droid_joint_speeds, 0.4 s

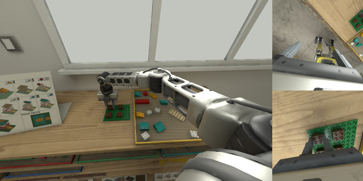R joints 82 20 -93 58 -93 81 -112, 569 -141 25, 0 1 -100, -49 -87 -1, 31. L joints -12 141 44 101 144 -97 41, 338 221 397, 0 0 -100, 0 -100 0, 110. Torso joints 389. Base. Head -33 35. Camera 114 -48 459, 69 -45 -57, -54 -84 0

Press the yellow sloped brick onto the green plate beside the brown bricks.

[0.02, 0.01, 0.01, 0.01, 0.01, 0.02, 0.00, 0.61, 0.00, 0.00, 0.00, 0.00, 0.00, 0.00, 0.00, 0.00, 0.000, 0.000, 0.000, 0.000, 0.00, 0.00]
